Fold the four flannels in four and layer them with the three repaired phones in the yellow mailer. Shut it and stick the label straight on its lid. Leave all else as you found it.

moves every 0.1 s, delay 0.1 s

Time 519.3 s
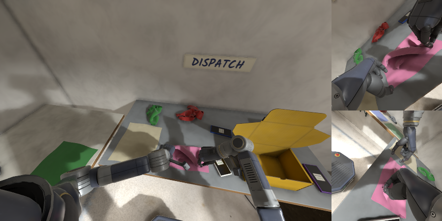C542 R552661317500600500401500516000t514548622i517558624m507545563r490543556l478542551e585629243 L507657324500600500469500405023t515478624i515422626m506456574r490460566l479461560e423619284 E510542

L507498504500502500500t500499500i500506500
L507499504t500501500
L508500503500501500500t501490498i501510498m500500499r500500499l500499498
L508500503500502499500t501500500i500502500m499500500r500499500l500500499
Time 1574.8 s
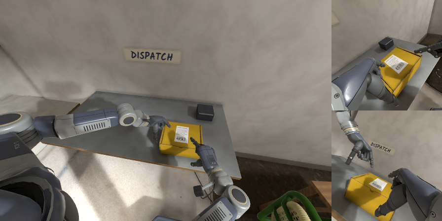C542 R535630320466573559498437577072t515488623i515606624m506543574r490540566l479539560e491597235 L495624342530594484444504417072t515512623i516394624m507456574r490460566l478461560e395565295 E510542

R519487492500494497500 L477493497
R520488491499494498500 L477493497
R521489491499495498500 L476493496e487498480
R523490490500495497500e527529507 L476493496e487499479
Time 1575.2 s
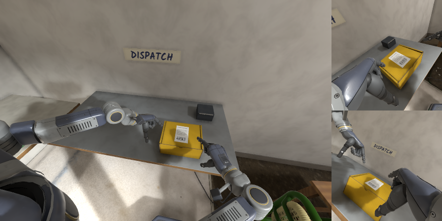C543 R544625316464575555489438578072t515488623i515606624m506543574r490540566l479539560e499608240 L484621341531594484444504417072t515512623i516394624m507456574r490460566l478461560e388565285 E510542

R524491490500495497500e533533505 L476494495e488502478
R524492490499495497500 L476495494e489504478
R524493489499495497500 L476495494e489503477
R525494489500495497500 L477495495e491502479
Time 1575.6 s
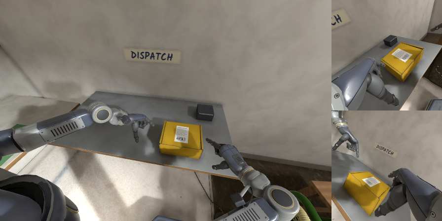C542 R553622313464578552481439577072t515488623i515606624m506543574r490540566l479539560e510619242 L474619340530594484444504417072t515512623i516394624m507456574r490460566l478461560e384565278 E510542

R524496490500495498500 L479497495e492503480
R522498491499496499500e539521493 L481498495e494504483
R517499492500497499500e534518489 L485498496e496503487
R513499494500497499500e524512491 L490498497e498503491
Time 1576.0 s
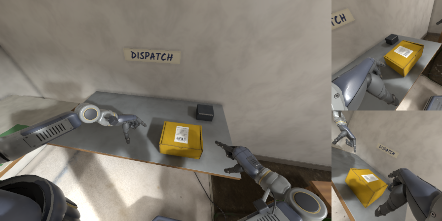C542 R563620308463579548473441576072t515488623i515606624m506543574r490540566l479539560e530631241 L464618338531594484444504417072t515512623i516394624m507456574r490460566l478461560e381567268 E510542

R507499497e513505496 L495499497e499501496
R503500499 L498500499e500499500
R501500499 L500500499
hold
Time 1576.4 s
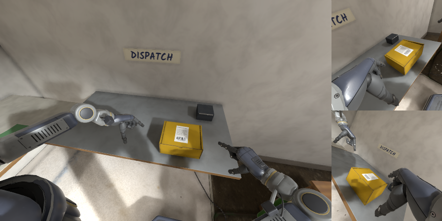C542 R565620308463580548471441576072t515488623i515606624m506543574r490540566l479539560e534632239 L463618337530594484444504417072t515512623i516394624m507456574r490460566l478461560e380567266 E510542

hold
hold
hold
R501500498
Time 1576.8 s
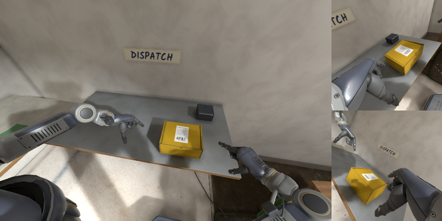C542 R565620308463580548471441576072t515488623i515606624m506543574r490540566l479539560e534632239 L463618337530594484444504417072t515512623i516394624m507456574r490460566l478461560e380567266 E510542

hold
hold
hold
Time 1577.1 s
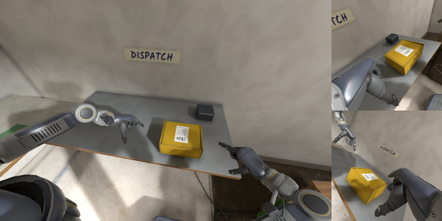C542 R565620307463580548472441576072t515488623i515606624m506543574r490540566l479539560e534632240 L463618337530594484444504417072t515512623i516394624m507456574r490460566l478461560e380567266 E510542

hold
hold
hold
hold
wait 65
done
